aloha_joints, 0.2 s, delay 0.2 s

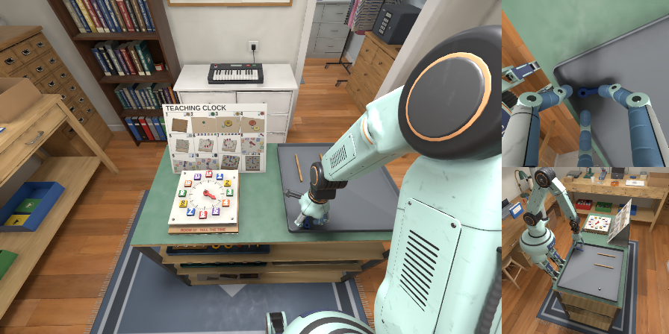R joints -2 23 131 -1 21 55, 353 11 53, 0 0 -100, 62 -79 0, 46, tips 0 -31 147, 26 16 147, -27 16 147. Torso joints 304. Base. Head 0 50. Camera 47 210 702, 64 0 -77, 0 -100 0
[-0.032, 0.393, 2.285, -0.018, 0.365, 0.957, 0.32, 0.000, -0.031, 0.147, 0.026, 0.016, 0.147, -0.027, 0.016, 0.147, 0.304, 0.000, 0.000, 0.000, 0.000, 0.873]

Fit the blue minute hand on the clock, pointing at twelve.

[-0.035, 0.437, 2.270, -0.020, 0.337, 0.959, 0.32, 0.000, -0.031, 0.147, 0.027, 0.016, 0.147, -0.027, 0.016, 0.147, 0.304, 0.000, 0.000, 0.000, 0.002, 0.873]
